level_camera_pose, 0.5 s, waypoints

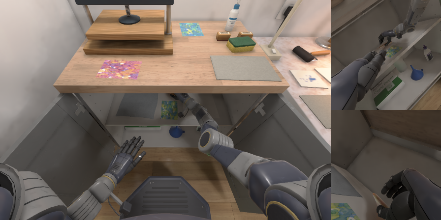R 32 644 601, -51 59 62, -37 -81 46, 24, tips 15 27 124, 21 66 125, 4 66 125, -12 67 122, -27 69 109. L -133 604 146, 20 93 30, -30 35 -89, 30, tips 55 -103 75, 27 -143 97, 4 -154 102, -18 -145 98, -39 -123 86. Camera 1153, 0 81 58, 100 0 0
R508661400449559562463419546024t500500500i500500500m500500500r500500500l500500500 L467651287520593530470535411030t500500500i500500500m500500500r500500500l500500500

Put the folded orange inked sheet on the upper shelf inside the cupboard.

R512664395454570555455428553024i500501500m500501500r499500499 L467651286520593530470535411030i500501500r500500501l500499498
